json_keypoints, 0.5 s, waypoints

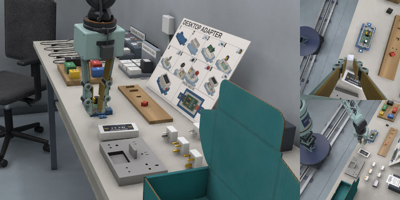R 765 8 74, -3 14 -99, 98 18 0, 27. Camera 493 -1105 525, 35 87 -35, 93 -36 4
{"arm": {"points": [768.5, -8.3, 192.4, 742.5, 3.9, 73.6, 788.5, 12.4, 73.6]}}

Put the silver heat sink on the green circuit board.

{"arm": {"points": [776.3, 127.6, 205.6, 762.7, 73.8, 97.6, 800.1, 77.6, 97.5]}}
